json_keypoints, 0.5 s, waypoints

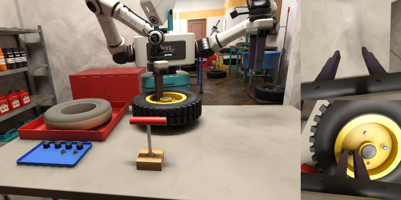R 334 -71 949, 0 0 -100, 98 22 0, 14. L 468 283 1077, 0 0 -100, -97 25 0, 62. Base. Camera 1179 -169 1197, -95 6 -29, 8 99 -6
{"right": {"points": [333.9, -70.3, 1068.9, 317.3, -74.7, 948.9, 351.0, -67.1, 948.9]}, "left": {"points": [468.6, 282.7, 1197.3, 428.9, 292.8, 1077.4, 507.9, 272.7, 1077.2]}, "base": [0.0, 0.0, 0.000]}

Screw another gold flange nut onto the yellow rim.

{"right": {"points": [336.0, -72.8, 1087.0, 316.1, -79.2, 967.0, 356.4, -67.5, 967.0]}, "left": {"points": [468.5, 282.7, 1197.4, 428.7, 292.7, 1077.5, 507.8, 272.7, 1077.3]}, "base": [0.1, 0.0, 0.000]}
